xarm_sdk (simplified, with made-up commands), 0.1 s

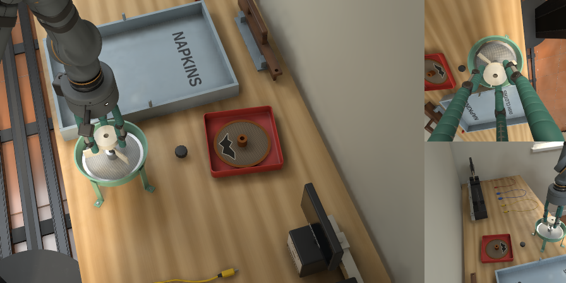R 390 72 155, 0 -1 -100, -89 -45 1, 51. Camera 452 -657 1187, 12 53 -84, 96 -28 -4
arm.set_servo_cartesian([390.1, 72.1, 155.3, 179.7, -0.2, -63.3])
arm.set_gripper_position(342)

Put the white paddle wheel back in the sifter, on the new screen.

arm.set_servo_cartesian([390.2, 72.6, 139.2, 179.8, -0.2, -63.3])
arm.set_gripper_position(305)
